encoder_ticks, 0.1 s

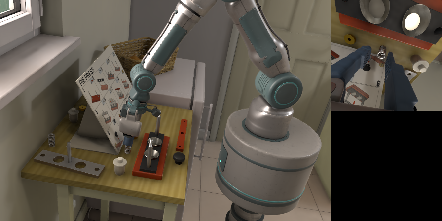R joints -16 33 118 -5 22 20, 516 130 59, 13 0 -99, 0 100 0, 39. Torso joints 170. Base. Camera 348 1070 710, 5 -88 -47, -99 -11 11
1867,2423,3393,1992,2294,2278,39,170,0,0,2048

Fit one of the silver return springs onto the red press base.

1868,2458,3393,1984,2258,2287,39,170,0,0,2048
